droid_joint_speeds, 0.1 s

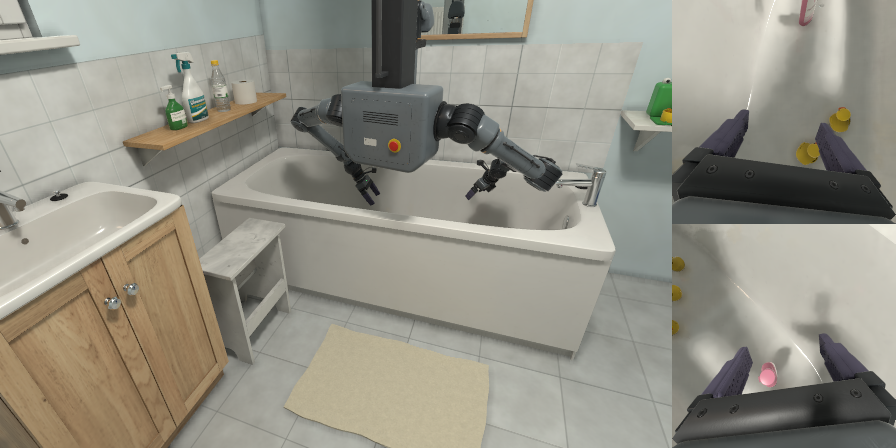R joints 33 50 -53 95 -46 -15 -143, 524 -193 494, 37 47 -80, 90 -41 17, 94. L joints 54 68 -104 99 -20 6 -147, 380 292 412, 19 -52 -83, -97 -22 -8, 94. Torso joints 192. Base. Camera -1205 -614 1309, 70 52 -50, 57 -82 -5

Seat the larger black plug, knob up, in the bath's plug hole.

[0.01, -0.01, -0.02, -0.02, 0.02, 0.01, -0.01, 0.00, 0.00, 0.00, -0.02, -0.01, 0.02, 0.01, -0.01, 0.00, -0.082, 0.000, 0.000, 0.00]
